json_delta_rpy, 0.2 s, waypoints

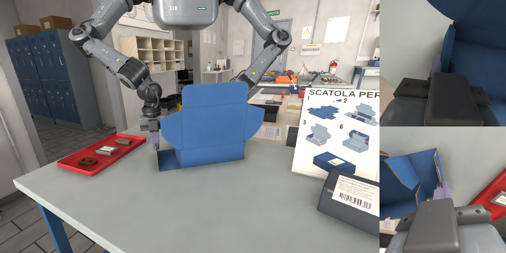R 391 -214 71, 0 0 -100, 0 -100 0, 2. L 410 116 24, 43 -1 -90, 0 -100 0, 13. Base. Camera 1039 -203 377, -92 18 -35, 20 98 -4

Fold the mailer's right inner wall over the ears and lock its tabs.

{"right": {"position": {"x": -1.0, "y": -1.9, "z": 2.6}, "rotation": {"roll": -0.3, "pitch": 0.0, "yaw": 0.1}, "grip": 0.00}, "left": {"position": {"x": -1.5, "y": 1.6, "z": -9.1}, "rotation": {"roll": 0.0, "pitch": -0.6, "yaw": 0.2}, "grip": 0.04}, "base": {"forward": 0.2, "left": 0.0, "turn_left": 0.0}}
